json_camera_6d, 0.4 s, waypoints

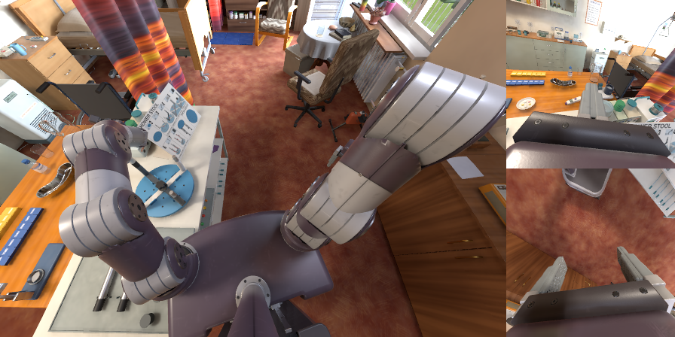R 330 8 614, 0 51 86, -74 -57 34, 94. L -624 -155 678, -93 -19 32, 33 -83 45, 0. Base. Camera 929, -1 -50 -86
{"right": {"position": [0.330, 0.008, 0.614], "rotation": [-0.669, 0.640, -0.378, -0.744, -0.575, 0.342], "gripper": 0.094}, "left": {"position": [-0.624, -0.155, 0.678], "rotation": [-0.180, -0.529, -0.830, 0.333, -0.826, 0.455], "gripper": 0.000}, "base": [0.000, 0.000, 0.000]}

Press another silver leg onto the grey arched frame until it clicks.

{"right": {"position": [0.325, 0.005, 0.615], "rotation": [-0.669, 0.640, -0.378, -0.743, -0.573, 0.345], "gripper": 0.094}, "left": {"position": [-0.628, -0.156, 0.683], "rotation": [-0.176, -0.528, -0.831, 0.332, -0.826, 0.455], "gripper": 0.015}, "base": [0.000, 0.000, 0.000]}
